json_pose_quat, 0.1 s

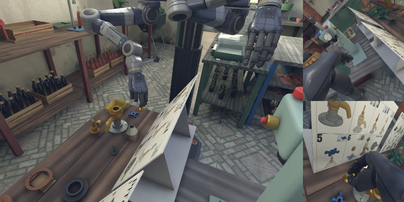R 456 -58 105, 0 0 -100, 77 64 0, 2, tips 15 37 123, 23 54 125, 7 54 125, -10 40 59, -21 40 53. L 422 293 374, 0 0 -100, -100 0 0, 96, tips 15 12 123, 21 -106 124, 4 -106 125, -13 -107 122, -28 -104 102. Base. Camera 1022 224 546, -76 -32 -56, -41 91 4
{"right": {"position": [0.456, -0.058, 0.105], "rotation": [0.002, -0.422, -0.906, -0.001], "gripper": 0.002, "thumb": [0.015, 0.037, 0.123], "index": [0.023, 0.054, 0.125], "middle": [0.007, 0.054, 0.125], "ring": [-0.010, 0.040, 0.059], "little": [-0.021, 0.040, 0.053]}, "left": {"position": [0.422, 0.293, 0.374], "rotation": [0.000, 0.707, -0.707, -0.001], "gripper": 0.096, "thumb": [0.015, 0.012, 0.123], "index": [0.021, -0.106, 0.124], "middle": [0.004, -0.106, 0.125], "ring": [-0.013, -0.107, 0.122], "little": [-0.028, -0.104, 0.102]}, "base": [0.000, 0.000, 0.000]}

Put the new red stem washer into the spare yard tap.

{"right": {"position": [0.482, -0.082, 0.141], "rotation": [0.003, -0.422, -0.907, -0.001], "gripper": 0.000, "thumb": [0.016, 0.042, 0.122], "index": [0.023, 0.052, 0.124], "middle": [0.006, 0.052, 0.123], "ring": [-0.010, 0.041, 0.058]}}
